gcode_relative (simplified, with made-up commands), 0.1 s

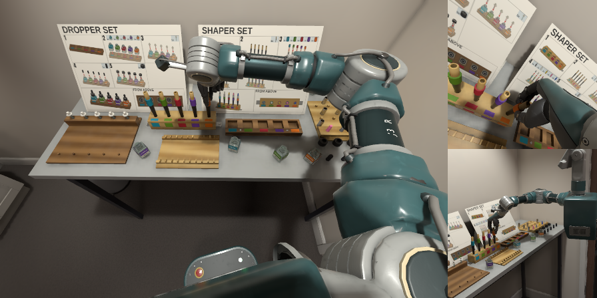R 589 -84 127, 1 4 -100, 94 -35 0, 13, tips 15 32 125, 25 60 126, 7 61 126, -10 43 56, -22 42 51. Base. Camera 122 -21 531, 53 -14 -83, -25 -97 0

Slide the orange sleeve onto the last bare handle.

G91 G1 X0.3 Y-0.1 Z-0.2 A0.0 B0.0 C0.0 S16.3
M100 (thumb) -0.1 -1.3 0.2
M100 (middle) 0.0 1.2 0.1
